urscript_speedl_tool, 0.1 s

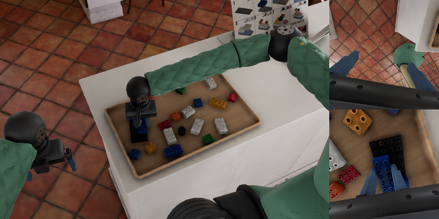R -79 1002 681, -1 100 0, -99 -1 -15, 31. L -308 802 386, 0 100 0, 97 0 26, 110. Base. Camera 1033, 1 80 60, 100 -1 0

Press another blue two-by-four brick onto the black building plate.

speedl(in_tool([0.001, 0.001, 0.016, 0.00, 0.00, 0.00]), a=5) # right
rq_move(208) # right
speedl(in_tool([0.000, 0.000, 0.000, 0.00, 0.00, 0.00]), a=5) # left
rq_move(0) # left
set_base([0.000, 0.000, 0.00])
